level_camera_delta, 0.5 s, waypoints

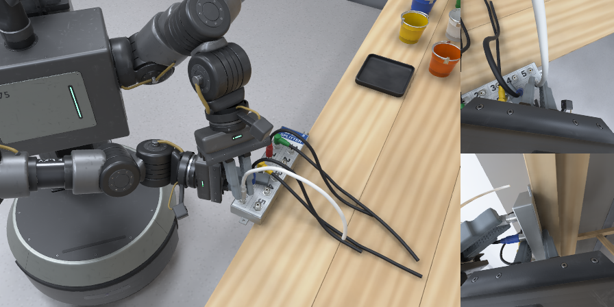R 59 686 509, 97 -1 -25, 1 100 0, 22. L 21 641 466, 18 90 -40, -91 -1 -41, 12. Camera 1497, 0 76 65, 100 0 0

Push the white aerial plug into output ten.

R500500500501500501479 L500504499501500500489
